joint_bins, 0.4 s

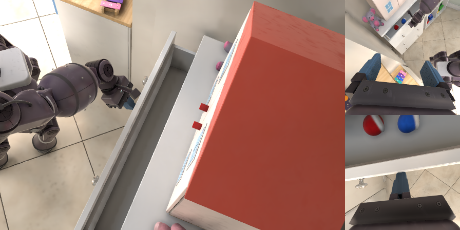R joints 27 65 -59 93 -156 61 99, 535 -492 113, 41 -41 -81, -71 -71 0, 0. L joints 61 45 -31 118 -92 72 -29, 504 28 570, 18 -75 -63, -91 11 -39, 94. Torso joints 353. Camera 363 -923 1067, 28 33 -90, 90 -41 13

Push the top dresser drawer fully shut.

145 118 125 78 138 101 104 1 128 128 128 128 128 128 128 255 127
